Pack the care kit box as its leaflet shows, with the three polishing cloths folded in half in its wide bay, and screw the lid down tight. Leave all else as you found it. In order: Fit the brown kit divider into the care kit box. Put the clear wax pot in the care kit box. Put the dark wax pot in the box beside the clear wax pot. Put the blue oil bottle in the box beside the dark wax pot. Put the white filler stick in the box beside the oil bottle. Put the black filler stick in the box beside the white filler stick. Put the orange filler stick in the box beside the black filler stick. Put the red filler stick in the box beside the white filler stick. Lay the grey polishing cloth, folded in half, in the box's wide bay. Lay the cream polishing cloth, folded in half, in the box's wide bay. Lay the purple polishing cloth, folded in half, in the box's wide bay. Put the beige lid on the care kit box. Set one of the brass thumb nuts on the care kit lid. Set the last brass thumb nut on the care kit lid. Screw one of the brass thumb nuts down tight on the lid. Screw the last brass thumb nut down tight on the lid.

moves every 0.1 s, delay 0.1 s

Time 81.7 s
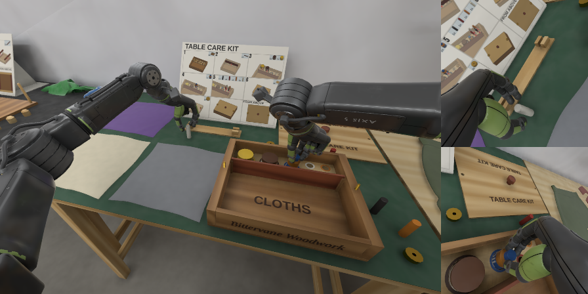C539 R553584346500600500585500553012t515531625i524559626m506558625r490543556l478542551e591525284 L470588392500600500432500427030t515476624i524431625m506431626r490460566l479461560e414558314

hold
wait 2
R501501499
R501502499
R501502499 L501499499
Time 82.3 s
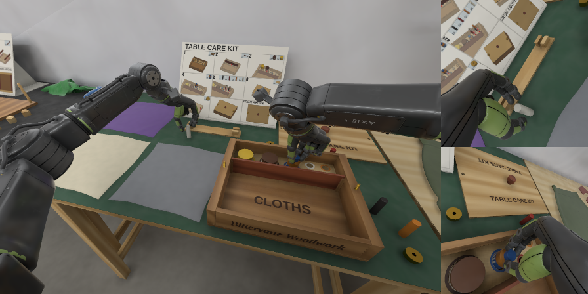C539 R553585346500600500585500553012t515531625i524559626m506558625r490543556l478542551e591525284 L470588391500600500432500427030t515476624i524431625m506431626r490460566l479461560e414558314

hold
R500500499
hold
hold
